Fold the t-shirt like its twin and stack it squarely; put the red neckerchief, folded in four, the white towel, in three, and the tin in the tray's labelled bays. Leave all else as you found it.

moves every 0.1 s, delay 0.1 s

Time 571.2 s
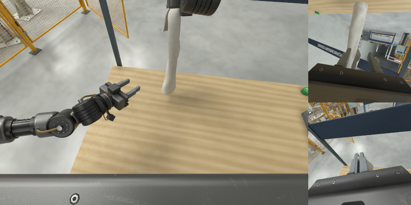C558 R522564393491542590599500510003e585512321 L480626349561526575423500564050e374602285 E500558

hold
hold
hold
hold
hold
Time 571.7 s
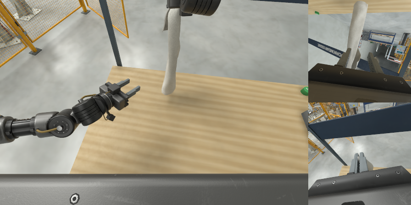C558 R522565393491542590599500510003e585512321 L480626349561526575423500564050e374602285 E500558

hold
hold
hold
hold
hold
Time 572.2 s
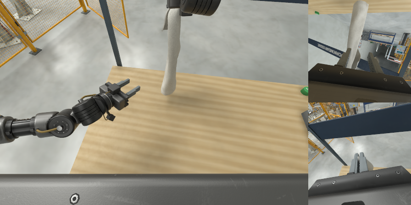C558 R522565393491542590599500510003e585512321 L480626349561526575423500564050e374602285 E500558

hold
hold
hold
hold
hold
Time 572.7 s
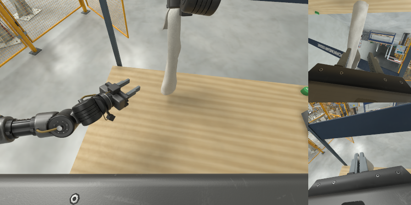C558 R522565393491542590599500510003e585512321 L480626349561526575423500564050e374602285 E500558

hold
hold
hold
hold
hold
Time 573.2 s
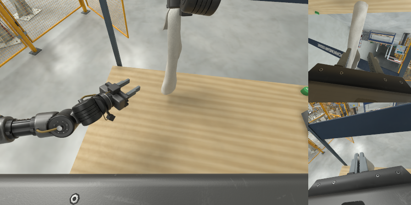C558 R522565393491542590599500510003e585512321 L480626349561526575423500564050e374602285 E500558

hold
hold
hold
hold
hold
L502498502
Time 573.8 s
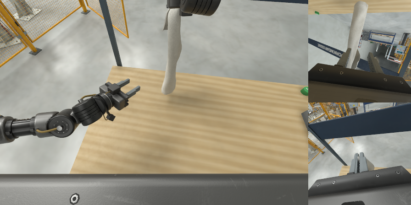C558 R522564393491542590599500510003e585512321 L480626349561526575423500564050e374602285 E500558

L504495506501499499497
L507491510
L508489512502498499500
L510485516502498499500
L512483518503498498497e514499516
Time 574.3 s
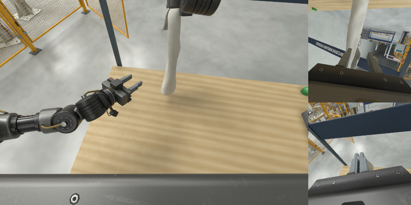C558 R522565393491542590599500510003e585512321 L484622355560523577421500562047e378603289 E500558

L513482519503497498500e515498517
L512483519503497498500
L512483519503497498500
L512483519503497498495
L512482519503497498500
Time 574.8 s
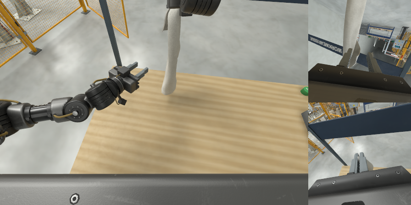C558 R522565393491542590599500510003e585512321 L490612365557516581418500558039e386603297 E500558

L512483519502497498500
L513482519503497498500
L512483519503498498496
L512483519503498498500
L512482519503497498500e516494514
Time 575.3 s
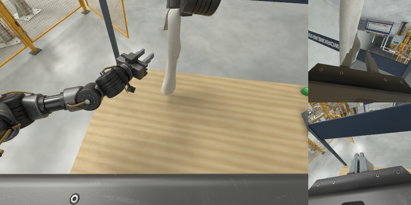C558 R522565393491542590599500510003e585512321 L497603376553510584415500553035e395602304 E500558

L512482518503498498500
L512483518503499498496
L510484517
L509487514502500499500
L506489510502500499500
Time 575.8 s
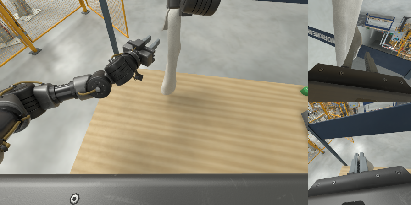C558 R522565393491542590599500510003e585512321 L503595385552504585415500552031e402599310 E500558

L504493506
L502496503
hold
hold
hold
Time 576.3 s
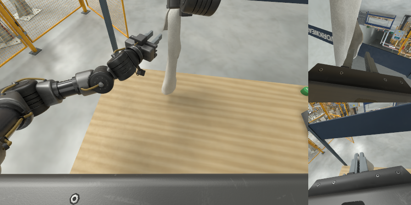C558 R522565393491542590599500510003e585512321 L504593386552504585415500552031e404598311 E500558

hold
hold
hold
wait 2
L501500502
L503500504
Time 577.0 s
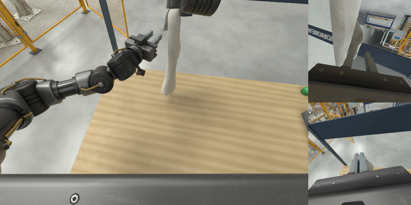C558 R522565393491542590599500510003e585512321 L504593386552504585415500552031e404598311 E500558

L505500507
L507501509
L509501511
L509501513
L508501512
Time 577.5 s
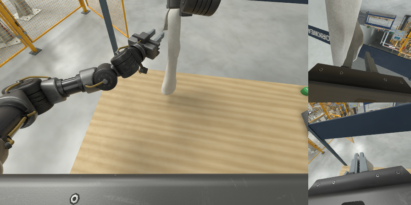C558 R522565393491542590599500510003e585512321 L507594391552504585415500552031e409598313 E500558

L507501510e508497505
L505501507e506497504
L504501505e504498503
L502500502e503500501
Le501500500
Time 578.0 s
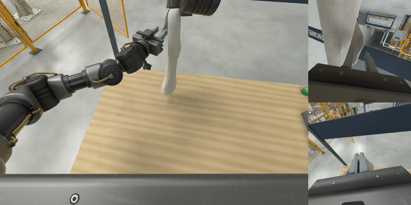C558 R522564393491542590599500510003e585512321 L510594395552504585415500552031e412596315 E500558

hold
L500500500
hold
hold
L501499501
L502500502
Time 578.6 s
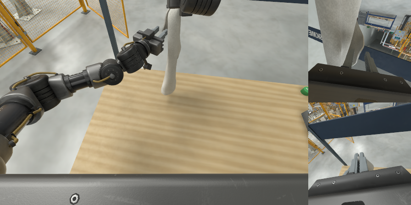C558 R522565393491542590599500510003e585512321 L510595396552504585415500552031e412597315 E500558

L503500504501500499500
L504500506501500499497
L505501508500500500500
L506500509
L505500509
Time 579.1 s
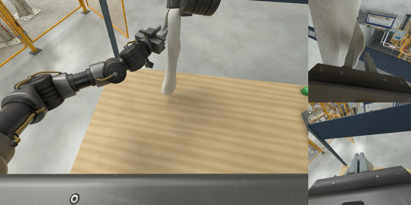C558 R522565393491542590599500510003e585512321 L512595399552503585415500552028e416596316 E500558

L504500507
L503501505
L503500503
hold
hold
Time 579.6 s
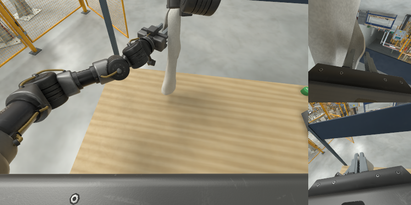C558 R522565393491542590599500510003e585512321 L514595402552503585415500552028e418596317 E500558

hold
L500500500500500500486
hold
hold
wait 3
L499500499500500500493
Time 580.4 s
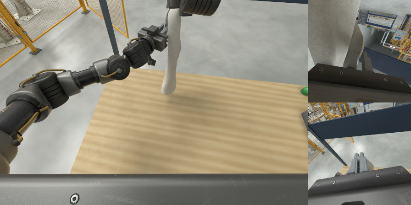C558 R522565393491542590599500510003e585512321 L514595402552503585415500552007e418596317 E500558

L499500499500500500493
L500500500500500500495
hold
hold
hold
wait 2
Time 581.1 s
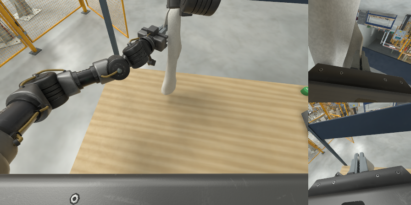C558 R522565393491542590599500510003e585512321 L514595402552503585415500552003e418596317 E500558

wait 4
R500500498500499500500 L499499497500501500500
R499500496501498500500 L497498495500502501500
R499500494501496501500 L496497493499504502500
R499500493501494501500 L496497491498505502500e485491501
R500500491501491501500 L494496488498506502500e481489501
R500499490501490501500 L494496487498506503500
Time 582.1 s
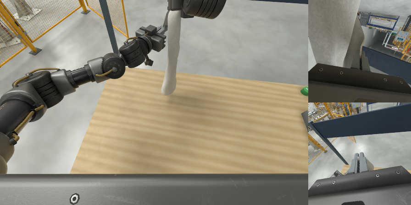C558 R522565390484541590598500517003e592513320 L512594399557506582418499557003e412593317 E500558

R499499489502490501500 L493495486497507503500
R498500488502490501500e526507493 L493495486497507503500
R498501488502489501500 L492495486497507503500
R498500488501489501500 L492495486497507503500
R499500488501489501500 L492495486497507503500
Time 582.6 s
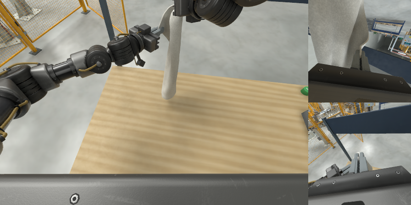C558 R521565384466538586593501536003e606517316 L508591391566514574426498567003e402587316 E500558

R499500488502489501500 L493495486497507503500
R500500488502490501500 L493495486497507503500
R499500488502490501500 L493495485498507503500
R498500488501489501500 L492496485498507503500
R498500488501489501500 L492496486497507502500
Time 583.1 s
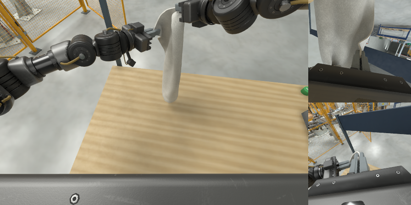C558 R521565378450535579585501553003e617525312 L504589383573520565434498575003e393581315 E500558

R499499488502489501500 L492495486497507503500e486482498
R500500488502489501500 L492495485497507503500
R500500488501489501500 L493495486497507503500
R499501487501490501500 L493495485497508503500
R499500488502490501500 L492495486497507503500
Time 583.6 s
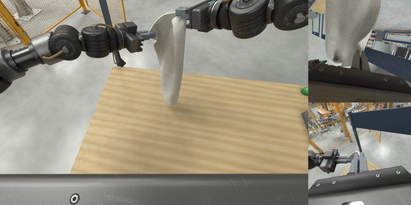C558 R520565372436532570574501568003e626532308 L500586376580527554444499583003e387573313 E500558

R498500488502490501500 L492495485497507503500
R499500487501489501500e510507492 L493494485498507504500
R499501486501489502500e511505491 L494494485498508505500
R500501486501489502500e510508492 L494494484498508506500
R499501486501490502500 L494493483498507507500
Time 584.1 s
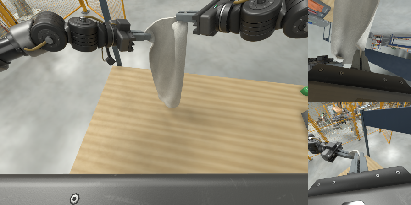C558 R520565366425529559561500579003e632535304 L497584369583535544454499589003e382566312 E500558

R499502485500490502500 L494493483498507507500
R499501485501489502500 L495493484498508507500
R499501486501489502500 L494493484498508506500
R499501486501490502500 L494493484498507506500
R499501486500490502500 L494493484499507506500
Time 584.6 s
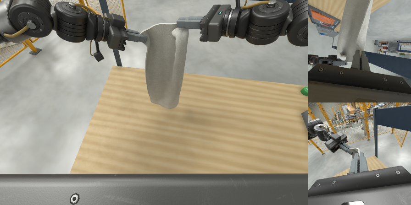C558 R519566358413525543545501590003e636540300 L493580360583547531467497594003e380557311 E500558

R499501485500490502500 L494493484499508507500
R499501486501490502500 L494493484498508507500
R500501486501489502500 L494493484498507507500
R500502486501489502500 L494493483498507506500e499479498
R500501486501490502500e502500498 L494493483498508506500e499480498
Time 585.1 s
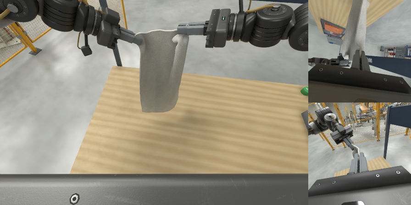C558 R519567350406522526527501596003e638543299 L490576351580557519479497598003e379547311 E500558

R500501485501490502500e501500499 L493493484498508506500e501485499
R500501485501490501500e501502499 L493492484498507507500e502486501
R500502485500489501500 L493493484498507507500e502484500
R500501486500490502500 L494493484498507506500
R500501487500491502500 L495494486498507505500
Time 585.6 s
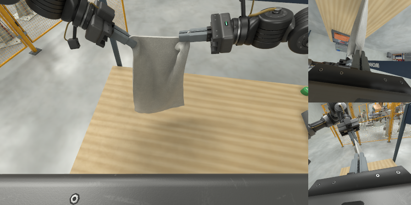C558 R519567344403519511511501599003e639544298 L487573344575565508491498600003e380539311 E500558

R500501489501492501500 L495495488499506505500
R500500492501494501500 L495496491499505504500
R501500494500496501500 L496497493499503503500
hold
R501500499500499500500
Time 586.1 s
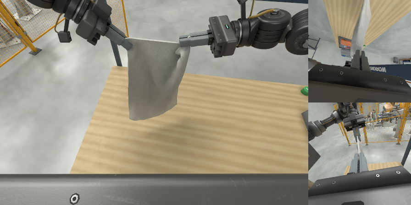C558 R519568339401517500500500600003e639545298 L485571338571571501499500600003e381535311 E500558

L499499500
hold
hold
hold
hold
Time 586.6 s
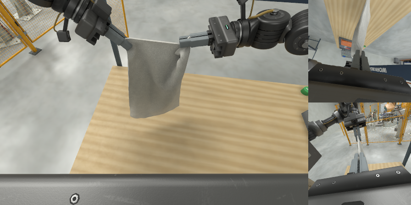C558 R519568339401517500500500600003e638545298 L485571338570571501499500600003e381535311 E500558

hold
hold
hold
hold
hold
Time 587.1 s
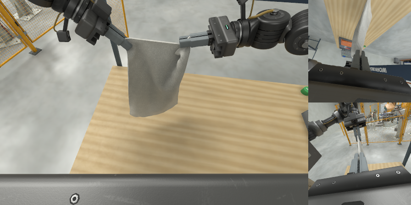C558 R519568339401517500500500600003e638545298 L485571338570571501499500600003e381535311 E500558

hold
hold
hold
hold
hold
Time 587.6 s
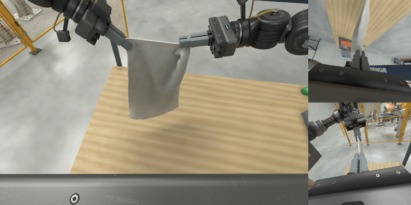C558 R519568339401517500500500600003e638545298 L485571338570571501499500600003e381535311 E500558

hold
hold
hold
hold
hold
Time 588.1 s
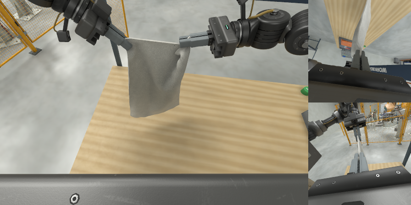C558 R519568339401517500500500600003e638545298 L485571338570571501499500600003e381535311 E500558

hold
hold
hold
hold
hold
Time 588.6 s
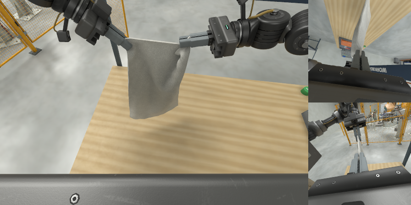C558 R519568339401517500500500600003e638545298 L485571338570571501499500600003e381535311 E500558

hold
hold
hold
hold
hold
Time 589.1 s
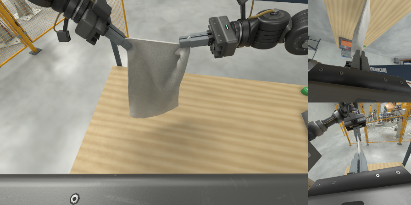C558 R519568339401517500500500600003e638545298 L485571338570571501499500600003e381535311 E500558

hold
hold
hold
hold
hold
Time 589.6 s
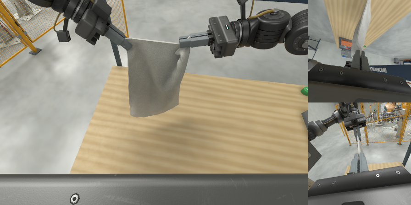C558 R519568339401517500500500600003e638545298 L485571338570571501499500600003e381535311 E500558

hold
hold
hold
hold
hold
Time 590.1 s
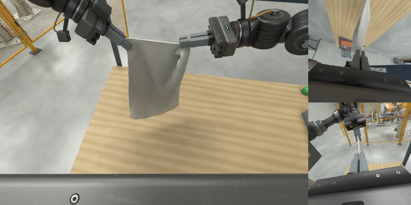C558 R519568339401517500500500600003e638545298 L485571338570571501499500600003e381535311 E500558

hold
hold
hold
hold
hold
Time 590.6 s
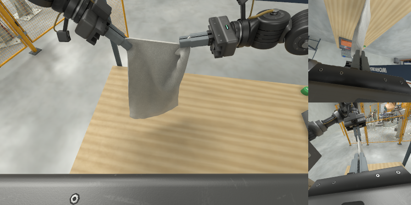C558 R519568339401517500500500600003e638545298 L485571338570571501499500600003e381535311 E500558

hold
hold
hold
hold
R500503501
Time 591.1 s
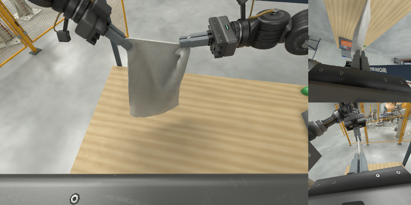C558 R519568339401517500500500600003e638545298 L485571338570571501499500600003e381535311 E500558

R498506501
R496510501
R494513500
R491516500500499499500
R489518500
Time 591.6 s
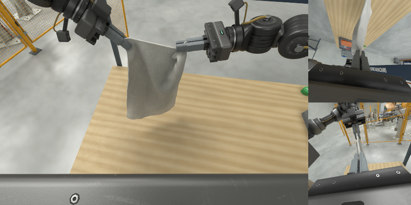C558 R515574339402517499499500600003e636548301 L485571338570571501499500600003e380535311 E500558

R488519500
R487519500e489507511
R486518500
R486517500
R487516499
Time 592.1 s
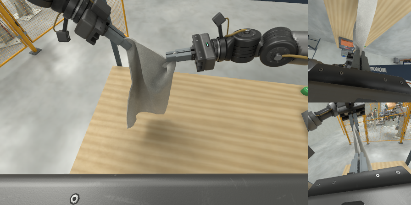C558 R509583339402518499499500600003e631553307 L485571338571571501499500600003e380535311 E500558

R490512499
R493509500
R495507500500500500512
R497504499
hold
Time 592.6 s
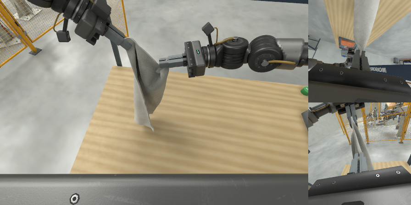C558 R505588339402518499499500600005e628556309 L485571338571571501499500600003e380535311 E500558

hold
R500500500500500500520
hold
hold
hold
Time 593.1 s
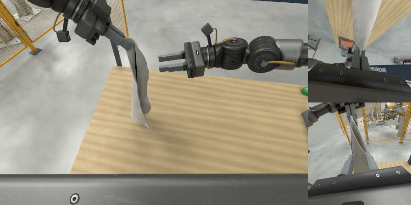C558 R505588339402518499499500600035e628556309 L485571338571571501499500600003e380535311 E500558

hold
R504500500
R509501500
R515502500
R519504499
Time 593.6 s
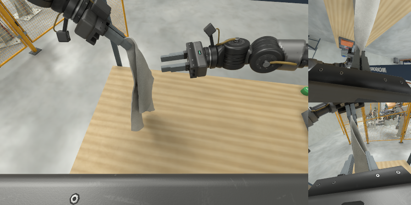C558 R510589339402518499499500600035e630556307 L485571338571571501499500600003e381535310 E500558

R524505500
R528505500
R529505500
R529506500
R529506500e514498484
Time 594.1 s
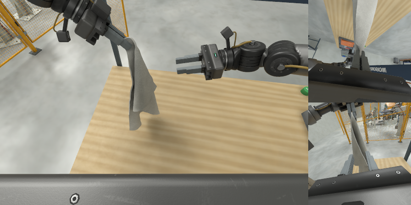C558 R523591339402517499499500600035e638557299 L485571338571571501499500600003e380535311 E500558

R529506500e514495484
R529506500
R529505500
R526505500
R521504500
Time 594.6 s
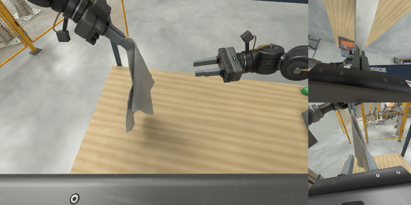C558 R538594339402517499499500600035e645555290 L485571338571571501499500600003e380535311 E500558

R515503500
R511502500
R506501499
hold
R500500500
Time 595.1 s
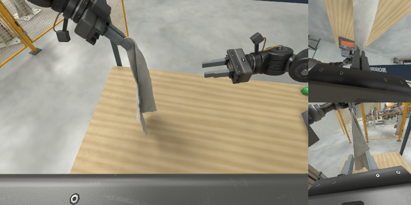C558 R543595339402518499499500600035e647556287 L485571338571571501499500600003e380535311 E500558

hold
hold
hold
hold
hold
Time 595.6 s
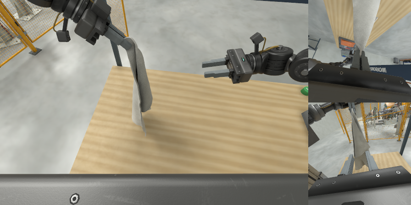C558 R543595339402518499499500600035e647556288 L485571338571571501499500600003e380535310 E500558

hold
hold
hold
hold
hold
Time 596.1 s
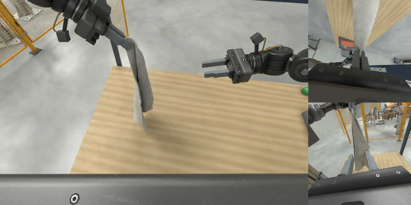C558 R543595339402518499499500600035e647556288 L485571338571571501499500600003e380535311 E500558

hold
hold
hold
hold
hold
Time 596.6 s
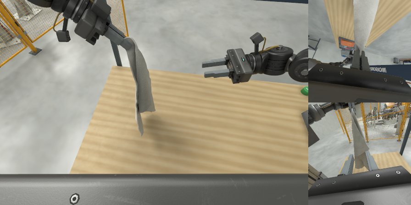C558 R543595339402518499499500600035e646556288 L485571338571571501499500600003e380535311 E500558

hold
hold
hold
hold
hold
